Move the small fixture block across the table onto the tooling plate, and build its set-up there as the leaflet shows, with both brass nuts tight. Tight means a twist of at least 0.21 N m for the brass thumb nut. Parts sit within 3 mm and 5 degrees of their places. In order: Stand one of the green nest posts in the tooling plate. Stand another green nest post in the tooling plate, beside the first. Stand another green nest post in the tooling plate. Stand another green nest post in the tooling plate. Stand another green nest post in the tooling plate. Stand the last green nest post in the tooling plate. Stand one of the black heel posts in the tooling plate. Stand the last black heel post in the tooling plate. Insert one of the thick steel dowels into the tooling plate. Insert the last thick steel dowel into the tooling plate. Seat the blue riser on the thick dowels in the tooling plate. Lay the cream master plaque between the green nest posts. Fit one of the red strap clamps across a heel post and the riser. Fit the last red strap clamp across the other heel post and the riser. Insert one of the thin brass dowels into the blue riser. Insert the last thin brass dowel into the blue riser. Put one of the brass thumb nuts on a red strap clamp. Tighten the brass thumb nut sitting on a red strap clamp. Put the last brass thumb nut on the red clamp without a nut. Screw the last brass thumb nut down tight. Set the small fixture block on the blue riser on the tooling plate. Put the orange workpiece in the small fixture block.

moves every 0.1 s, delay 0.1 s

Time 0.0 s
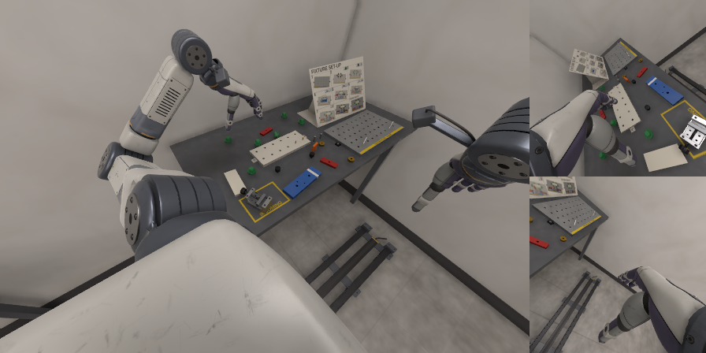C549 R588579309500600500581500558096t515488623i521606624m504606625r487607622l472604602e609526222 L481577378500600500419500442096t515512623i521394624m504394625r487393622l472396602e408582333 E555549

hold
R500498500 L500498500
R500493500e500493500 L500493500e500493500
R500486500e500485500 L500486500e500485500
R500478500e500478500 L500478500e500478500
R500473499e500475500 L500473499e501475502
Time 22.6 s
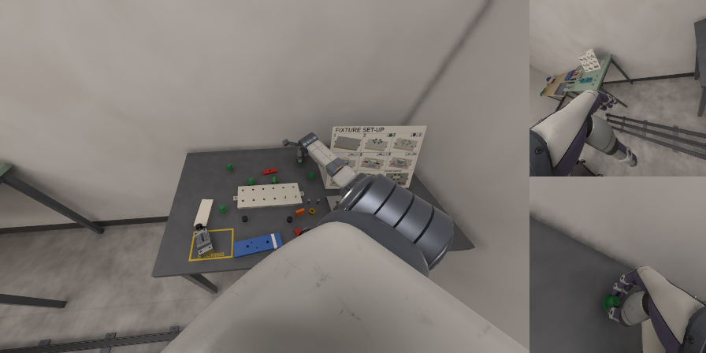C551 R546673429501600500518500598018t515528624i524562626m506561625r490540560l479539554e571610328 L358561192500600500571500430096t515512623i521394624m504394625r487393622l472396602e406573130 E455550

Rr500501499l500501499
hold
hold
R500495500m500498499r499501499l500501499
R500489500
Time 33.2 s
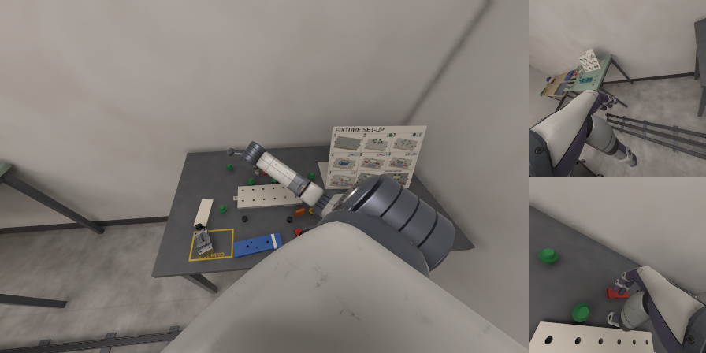C551 R490658397501600501520499598037t515520624i524573625m506573625r490540566l479539560e548623323 L358561192500600500571500430096t515512623i521394624m504394625r487393622l472396602e406573130 E455550

R445500526500489501500
R444501525500489501500
R446502525500489501500
R451507523500490501500
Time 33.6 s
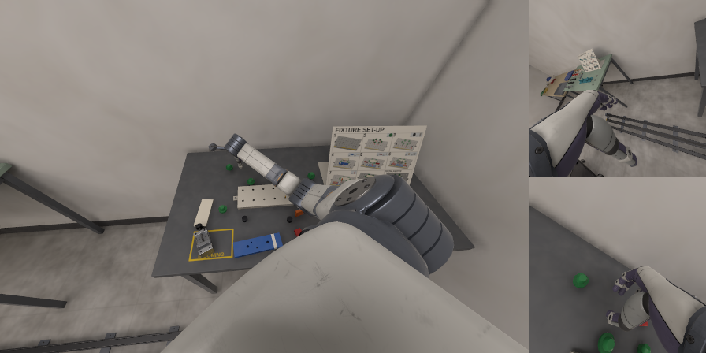C551 R466658408501600500503500600037t515520624i524573625m506573625r490540566l479539560e530618330 L358561192500600500571500430096t515512623i521394624m504394625r487393622l472396602e406573130 E455550

R459512519500491501500
R475518511
R490520504
R500515500
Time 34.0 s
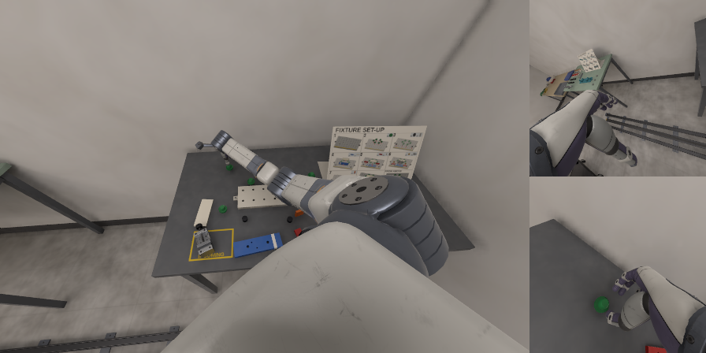C551 R450662415500600499491501600037t515520624i524573625m506573625r490540566l479539560e514611335 L358561192500600500571500430096t515512623i521394624m504394625r487393622l472396602e406573130 E455550

R501507499501500500500
R501501500
hold
hold
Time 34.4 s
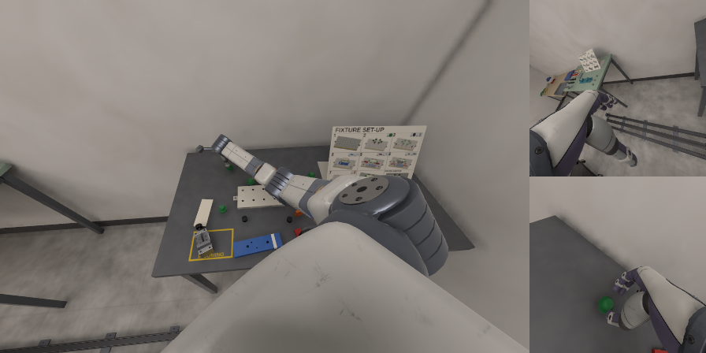C551 R449666415500600500491500600037t515520624i524573625m506573625r490540566l479539560e513611334 L358560192500600500571500430096t515512623i521394624m504394625r487393622l472396602e406573130 E455550

hold
hold
R501507499
R501513499499500500500
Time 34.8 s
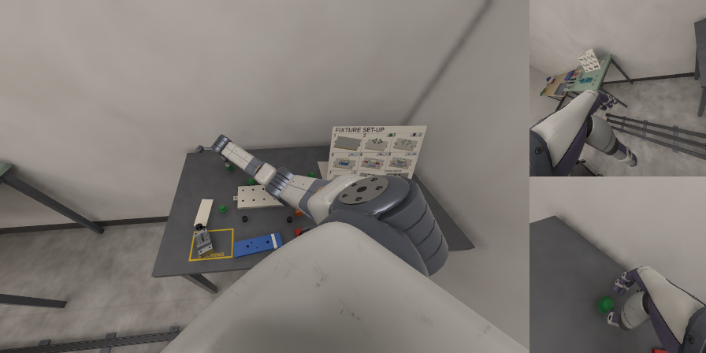C551 R449666415500600500491500600037t515520624i524573625m506573625r490540566l479539560e513612334 L358561192500600500571500430096t515512623i521394624m504394625r487393622l472396602e406573130 E455550

R500517499
R499515500
R499511500
hold
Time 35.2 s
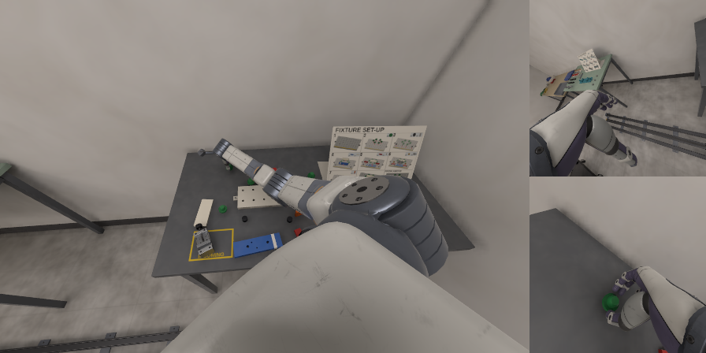C551 R449672415500600499491501600037t515520624i524573625m506573625r490540566l479539560e512612334 L358561192500600500571500430096t515512623i521394624m504394625r487393622l472396602e406573130 E455550

R500500500
Rt500504500i500495500m500495500
hold
Rt500504500i500495500m500495500
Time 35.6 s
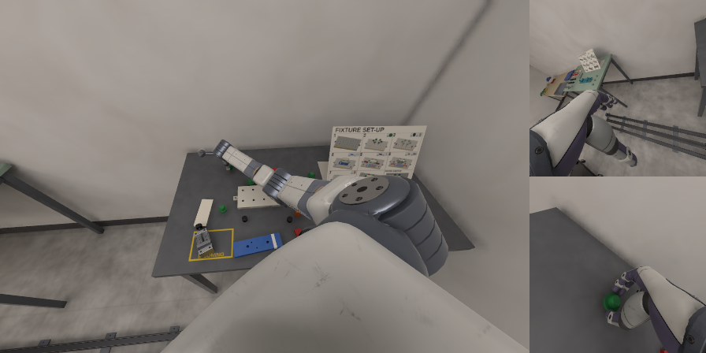C551 R449673415500600499491501600036t515521624i524572625m506572625r490540566l479539560e511612333 L358561192500600500571500430096t515512623i521394624m504394625r487393622l472396602e406573130 E455550

Rt499503500i500495500m500495500
Rt499503500i500495500m500495500
Rt500503500i500495500m500495500
Rt500499500i500495500m500499500
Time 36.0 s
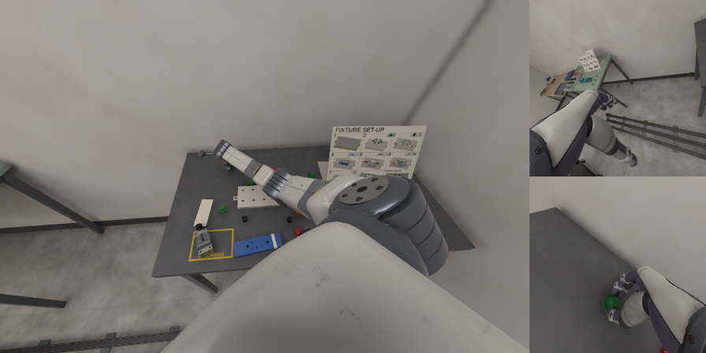C551 R449673415500600499491501600024t515526624i524564625m506565626r490540566l479539560e511612333 L358561192500600500571500430096t515512623i521394624m504394625r487393622l472396602e406573130 E455550

Ri500495500
Ri500495500
Rt500501500i500499500m500498499
Rt501507499i499498499m500497499r500500499l500500499
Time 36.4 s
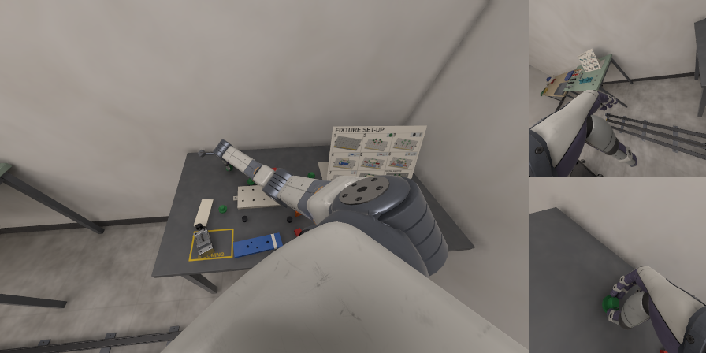C551 R449673415500600499491501600023t515524624i524559626m506564626r490540566l479539560e511612333 L358561192500600500571500430096t515512623i521394624m504394625r487393622l472396602e406573130 E455550

Rt501508499m500496499r500500497l501500497
Rt501506499m500497499
Rt500503500i499496499r500500497
Rt500503499i499495498r500500497l500501498
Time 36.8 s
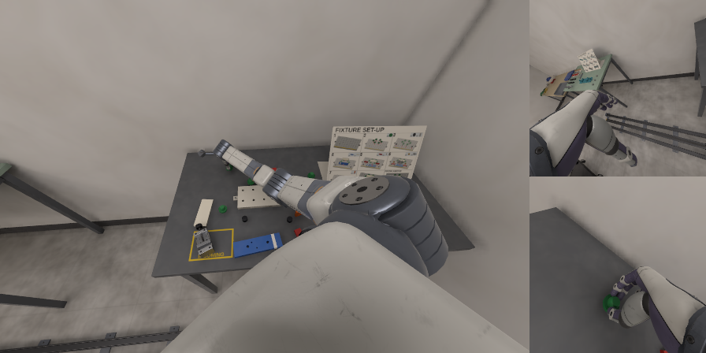C551 R449673415500600499491501600019t515527624i524561626m506561625r490540563l479539557e511612333 L358561192500600500571500430096t515512623i521394624m504394625r487393622l472396602e406573130 E455550

Rt500505499
Rt501506498i500495498m500498499r500500497l500500498
Rt501503499i500496499m500499500r500501498l500501498
Rt501504500
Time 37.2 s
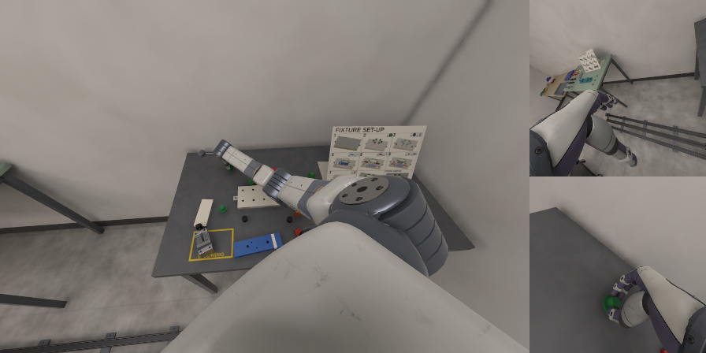C551 R449673415500600499491501600019t515527624i524561625m506560624r490540560l479540555e511612333 L358561192500600500571500430096t515512623i521394624m504394625r487393622l472396602e406573130 E455550

Rt500505500i499495499
Rt501507499i499495498m500499499r499501499l500501499
Rr500501498
Rt501508498i499492498m500497499l500501498
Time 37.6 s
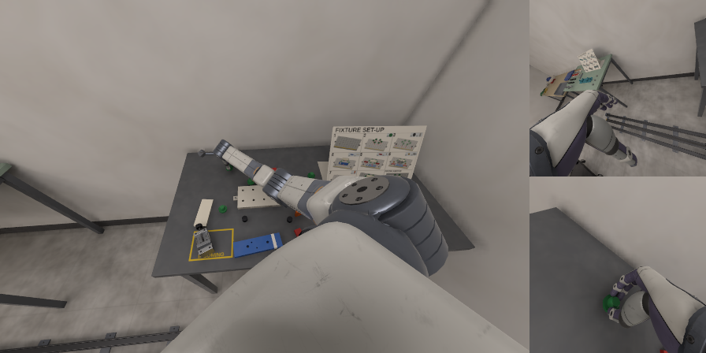C551 R449673415500600499491501600019t515527624i524561626m506560624r490541559l478541553e511612333 L358561192500600500571500430096t515512623i521394624m504394625r487393622l472396602e406573130 E455550

Rr500501498
R500497500
R500492500
R501487500t501508498m500497499
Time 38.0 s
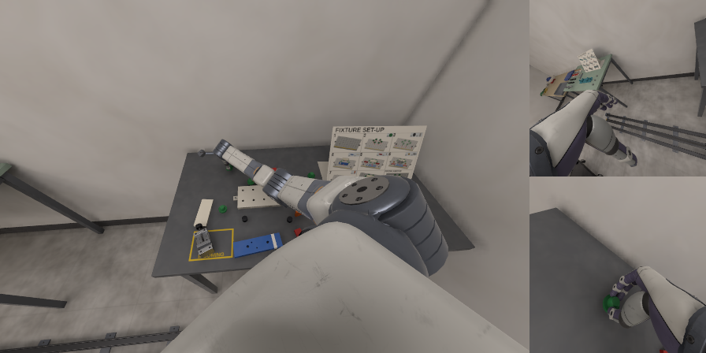C551 R449672415500600499491501600017t515527624i524559626m506560624r490542556l478542551e511612333 L358561192500600500571500430096t515512623i521394624m504394625r487393622l472396602e406573130 E455550

R501485500t501509498
R500481500
R500475500e508497506
R511472497500502500500
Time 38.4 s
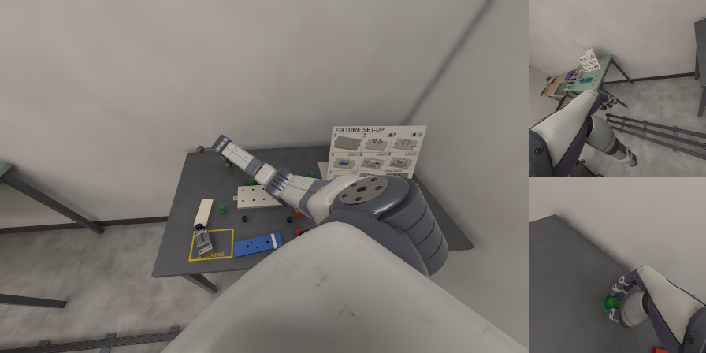C551 R449665415500600499491501600017t515527624i524559626m506560624r490542556l478542551e513612334 L358561192500600500571500430096t515512623i521394624m504394625r487393622l472396602e406573130 E455550

R529476491500505500500
R546484486500509500500t502510498r500501499
R555490483500511500500t502511498i498493498m499496499
R559494482499512500500t502512497
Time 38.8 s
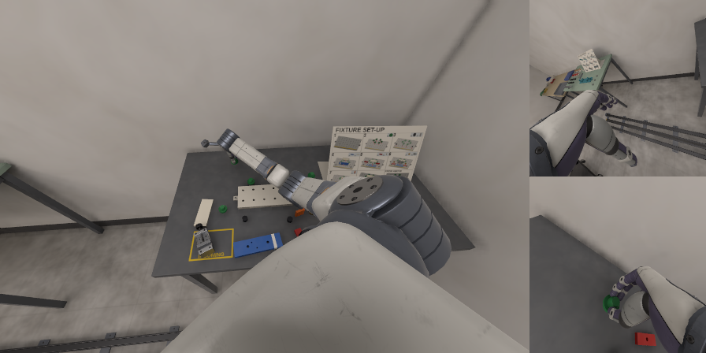C551 R459657412500600500497500600017t515527624i524559626m506560624r490543556l478542551e524615334 L358561192500600500571500430096t515512623i521394624m504394625r487393622l472396602e406573130 E455550

R558497482499511500500i498492497
R559497482499511500500m500496498
R558497482500511500500
R560496482500512499500
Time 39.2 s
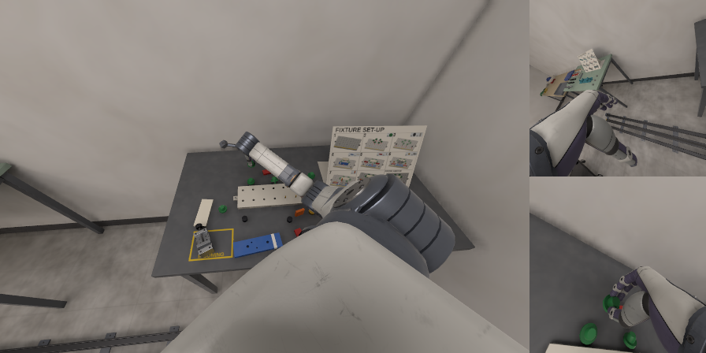C551 R484655404499600500514500599017t515528624i524559626m506559625r490543556l478542551e542620328 L358560192500600500571500430096t515512623i521394624m504394625r487393622l472396602e406573130 E455550

R560496482499512499500e545500482
R559496483499512500500e544498481
R559497483499512500500e542497479
R558498483500511499500e539497476
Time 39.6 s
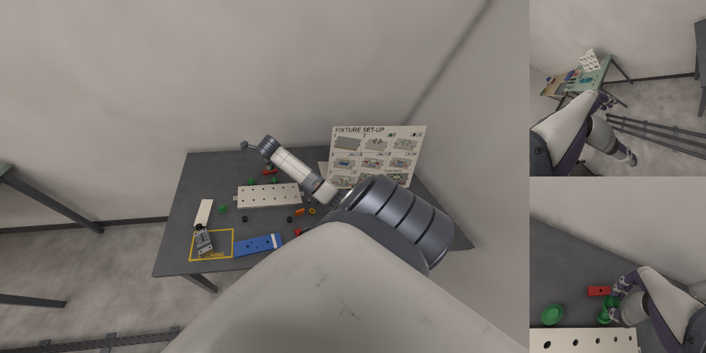C551 R507653398499600500530500596017t515527624i524559626m506559624r490543556l478542551e560621321 L358560192500600500571500430096t515512623i521394624m504394625r487393622l472396602e406573130 E455550

R559498482500511499500e538495474
R558497482500512500500e536494473
R558497482500512500500
R558498482500512499500
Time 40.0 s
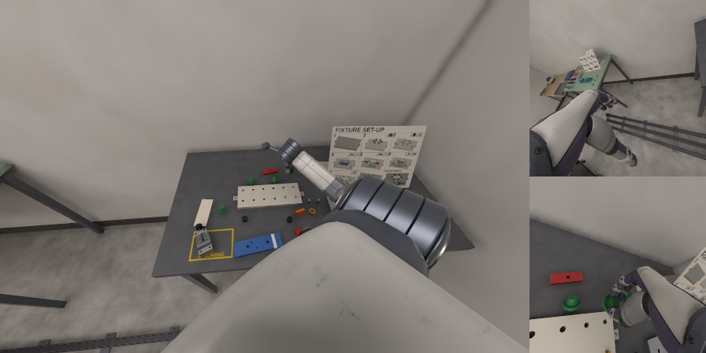C551 R527653392499600500542500591017t515527624i524559626m506559624r490543556l478542551e575619311 L358561192500600500571500430096t515512623i521394624m504394625r487393622l472396602e406573130 E455550

R558498482500511499500
R557498482500511499500
R559499482500511500500
R558499482500512500500e520492467
